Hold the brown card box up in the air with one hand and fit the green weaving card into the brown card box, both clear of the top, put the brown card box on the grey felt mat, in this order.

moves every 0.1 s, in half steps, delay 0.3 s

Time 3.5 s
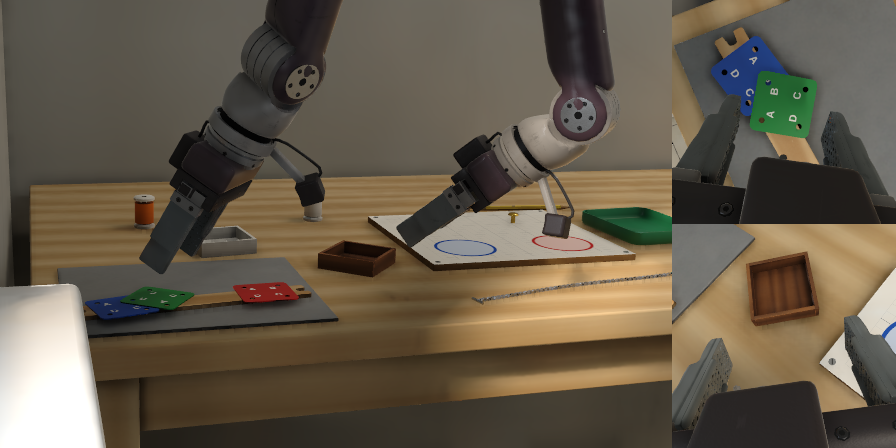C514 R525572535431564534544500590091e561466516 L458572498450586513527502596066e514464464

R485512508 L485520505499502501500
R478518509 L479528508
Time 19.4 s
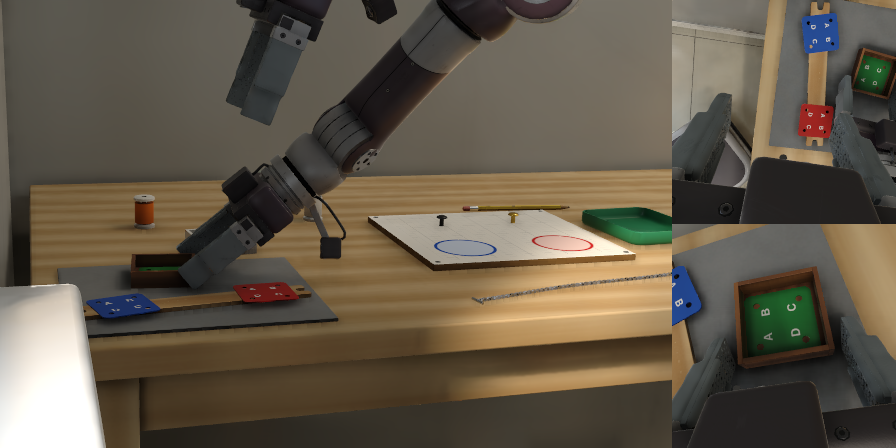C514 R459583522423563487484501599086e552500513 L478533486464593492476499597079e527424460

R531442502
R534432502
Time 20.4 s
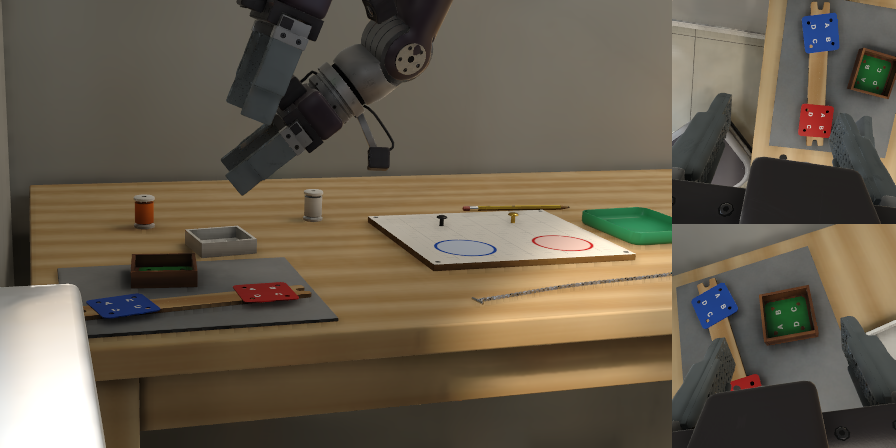C514 R471556524423563488485500599086e551461517 L478533486464593492476499597079e527424460

hold
hold
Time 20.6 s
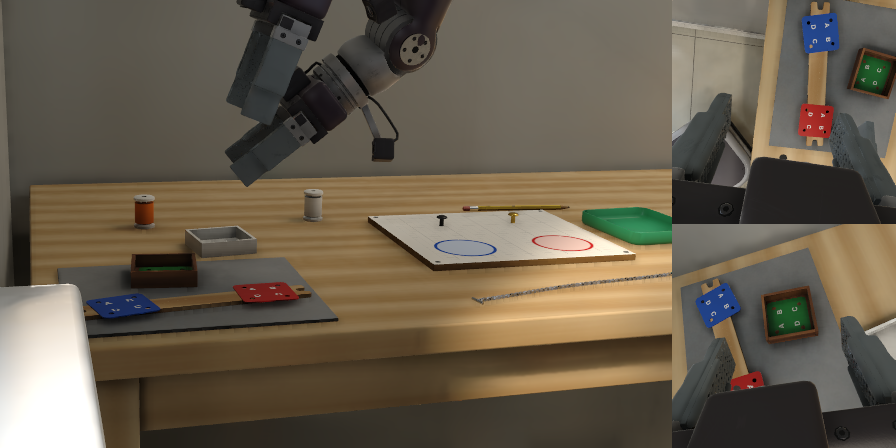C514 R472554524423563487484501599086e551459517 L478533486464593492476499597079e527424460

hold
R500498500
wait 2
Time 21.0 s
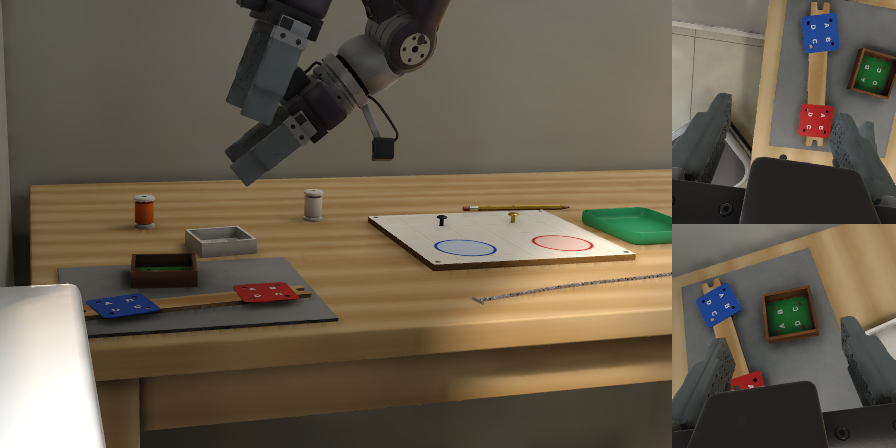C514 R472554524423563487484501599086e551459517 L478533486464593492476499597079e527424460

hold
hold
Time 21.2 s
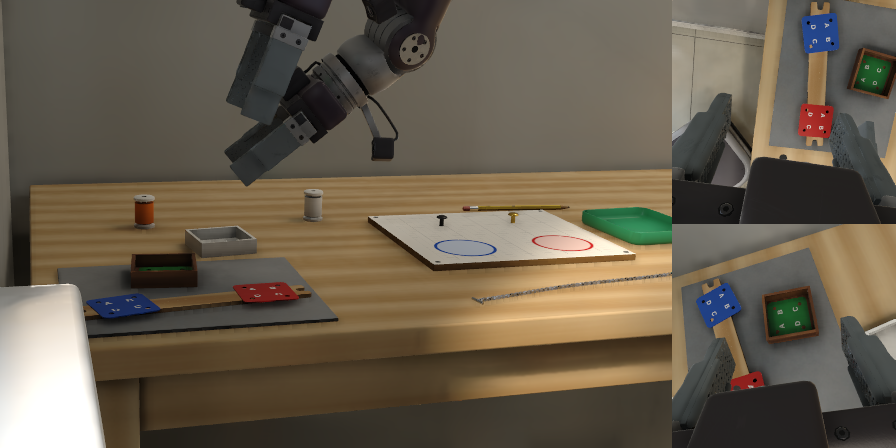C514 R472554524423563487484501599086e551460517 L478533486464593492476499597079e527424460

hold
hold
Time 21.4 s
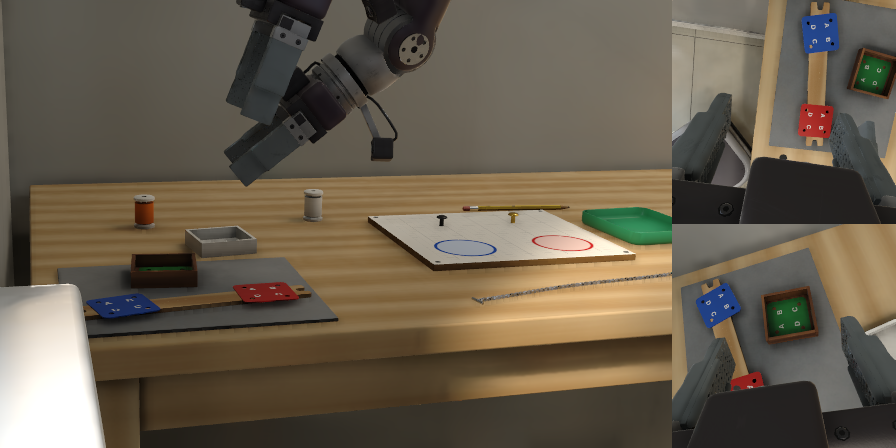C514 R472554524423563487484501599086e551460517 L478533486464593492476499597079e527424460

hold
hold
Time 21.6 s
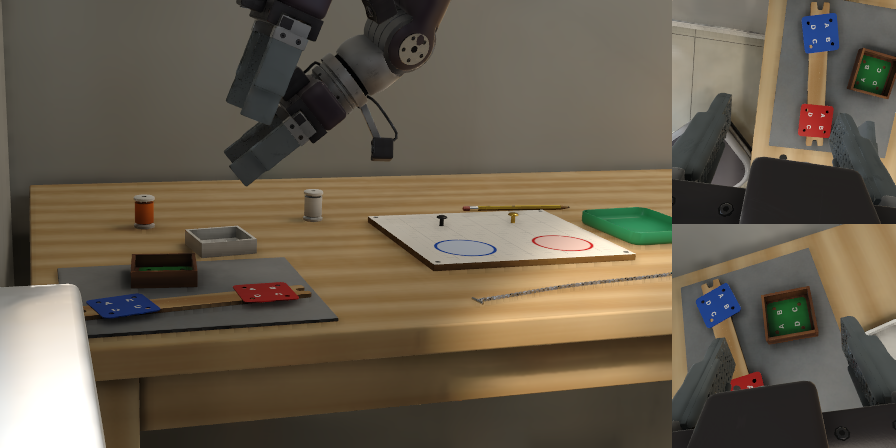C514 R472554524423563487484501599086e551460517 L478533486464593492476499597079e527424460

hold
hold
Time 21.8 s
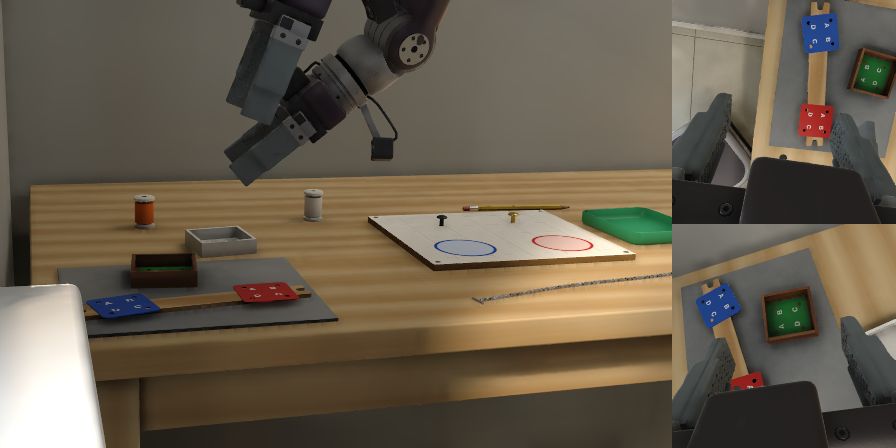C514 R472554524423563487484501599086e551460517 L478533486464593492476499597079e527424460

hold
hold
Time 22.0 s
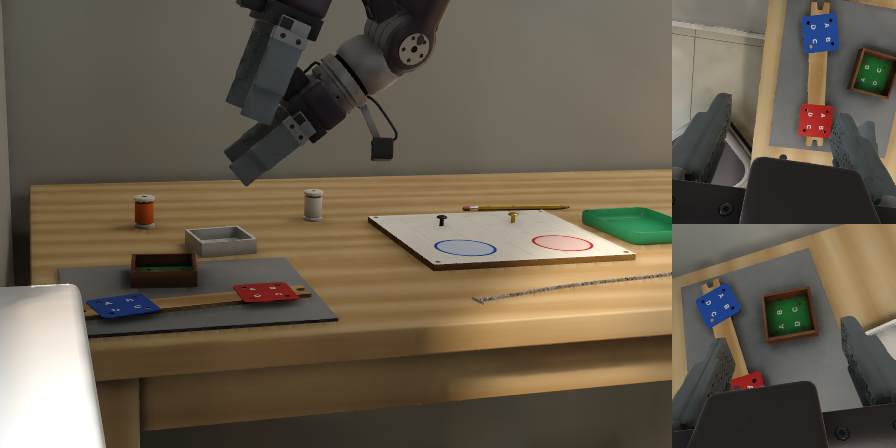C514 R472554524423563487484501599086e551460517 L478533486464593492476499597079e527424460

done
